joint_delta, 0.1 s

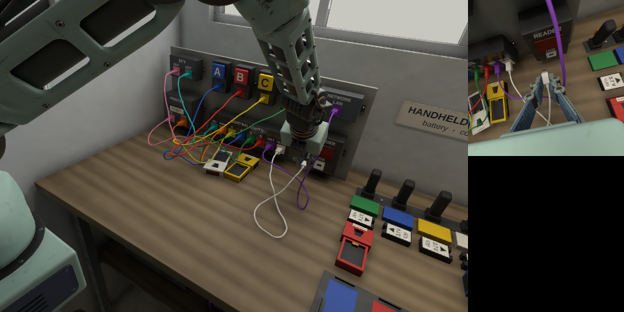R joints 52 50 34 94 -24 12 -14, 667 -241 908, 58 2 -81, 3 -100 0, 16. Torso joints 365. Base. Camera -10 -394 1307, 75 42 -52, 53 -84 8

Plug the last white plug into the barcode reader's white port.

R495549500436492515482484
